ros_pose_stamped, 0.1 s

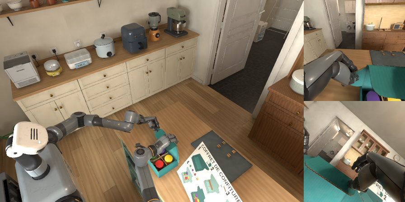R 655 -95 251, 69 -4 -72, 72 -4 69, 34, tips 18 22 123, 26 73 124, 6 73 124, -15 73 121. L 689 74 189, 18 -55 -82, -95 -32 0, 0, tips 16 -37 123, 24 -51 125, 6 -53 123, -13 -53 122. Base. Camera 212 -570 1162, 43 61 -66, 79 -61 -5
right_pose: {position: {x: 0.6551, y: -0.0946, z: 0.2506}, orientation: {x: 0.674, y: 0.637, z: 0.258, w: 0.271}}
right_gripper: {position: 0.0342}
right_thumb: {thumb_x: 0.0176, thumb_y: 0.0224, thumb_z: 0.1232}
right_index: {index_x: 0.0259, index_y: 0.0728, index_z: 0.1244}
right_middle: {middle_x: 0.0056, middle_y: 0.0733, middle_z: 0.1244}
right_ring: {ring_x: -0.0149, ring_y: 0.0731, ring_z: 0.1206}
left_pose: {position: {x: 0.6886, y: 0.0740, z: 0.1890}, orientation: {x: 0.775, y: -0.555, z: 0.246, w: 0.176}}
left_gripper: {position: 0.0000}
left_thumb: {thumb_x: 0.0159, thumb_y: -0.0374, thumb_z: 0.1232}
left_index: {index_x: 0.0238, index_y: -0.0508, index_z: 0.1246}
left_middle: {middle_x: 0.0056, middle_y: -0.0527, middle_z: 0.1232}
left_ring: {ring_x: -0.0131, ring_y: -0.0528, ring_z: 0.1216}
base: {forward: 0.0000, left: 0.0000, turn_left: 0.000}

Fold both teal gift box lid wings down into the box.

right_pose: {position: {x: 0.6571, y: -0.0937, z: 0.2332}, orientation: {x: 0.655, y: 0.624, z: 0.296, w: 0.306}}
right_gripper: {position: 0.0401}
right_thumb: {thumb_x: 0.0175, thumb_y: 0.0162, thumb_z: 0.1242}
right_index: {index_x: 0.0261, index_y: 0.0729, index_z: 0.1245}
right_middle: {middle_x: 0.0056, middle_y: 0.0737, middle_z: 0.1247}
right_ring: {ring_x: -0.0149, ring_y: 0.0728, ring_z: 0.1205}
left_pose: {position: {x: 0.6893, y: 0.0740, z: 0.1891}, orientation: {x: 0.775, y: -0.555, z: 0.244, w: 0.177}}
left_thumb: {thumb_x: 0.0195, thumb_y: -0.0614, thumb_z: 0.1130}
left_index: {index_x: 0.0229, index_y: -0.0394, index_z: 0.1194}
left_middle: {middle_x: 0.0056, middle_y: -0.0483, middle_z: 0.1208}
left_ring: {ring_x: -0.0120, ring_y: -0.0439, ring_z: 0.1173}
